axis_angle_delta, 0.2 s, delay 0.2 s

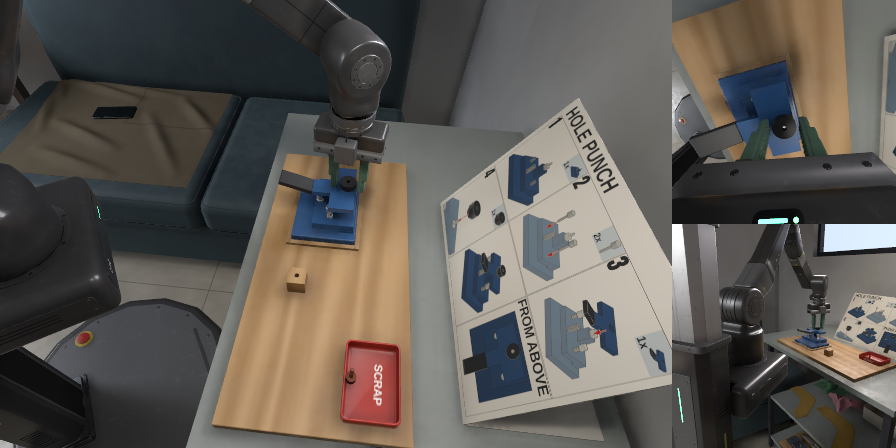R 581 -124 871, 1 0 -100, 72 -69 1, 38. Camera 312 -538 1346, 33 55 -77, 87 -48 3

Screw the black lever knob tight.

position: 0.0 0.0 0.0; rotation: 0.00 0.00 1.00 50.3
